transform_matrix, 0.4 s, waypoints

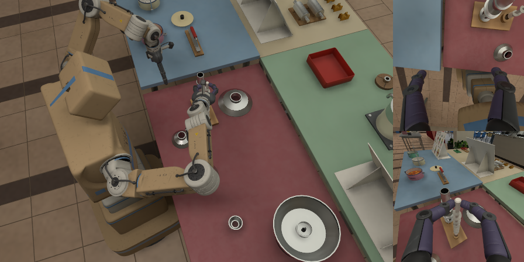R 506 -28 1056, 56 72 -42, 79 -61 0, 7, tips 0 -13 145, 0 10 145. L 374 187 1007, 2 0 -100, -3 -100 0, 126, tips 0 75 146, 0 -74 147. Base. Camera 98 -764 2153, 21 45 -87, 88 -47 -3
right matrix: 0.257 0.790 0.557 0.506 0.332 -0.613 0.716 -0.028 0.908 0.001 -0.420 1.056; gripper: 0.007; thumb: 0.000 -0.013 0.145; index: 0.000 0.010 0.145
left matrix: 0.999 -0.026 0.023 0.374 -0.026 -1.000 -0.001 0.187 0.023 0.000 -1.000 1.007; gripper: 0.126; thumb: 0.000 0.075 0.146; index: 0.000 -0.074 0.147
base: 0.000 0.000 0.000

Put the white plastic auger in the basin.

right matrix: 0.301 0.699 0.649 0.516 0.294 -0.715 0.634 -0.085 0.907 0.000 -0.420 1.072; gripper: 0.000; thumb: 0.000 0.001 0.138; index: 0.000 -0.011 0.134
left matrix: 0.999 -0.026 0.023 0.374 -0.026 -1.000 0.000 0.187 0.023 0.000 -1.000 1.007
